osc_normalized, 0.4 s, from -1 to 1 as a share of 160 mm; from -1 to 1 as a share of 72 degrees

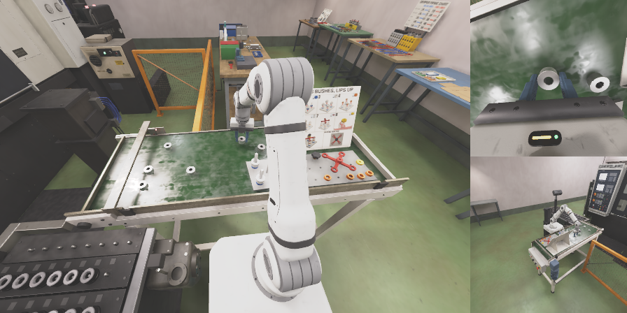R 619 46 40, 0 -1 -100, -17 -99 1, 40. Base. Head -6 48. Camera 3 142 597, 66 -7 -74, -10 -100 0

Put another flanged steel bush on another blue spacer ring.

[-0.001, 0.001, 0.183, 0.000, 0.000, 0.000, 0.45, 0.000, 0.000, 0.000, 0.000, 0.000]
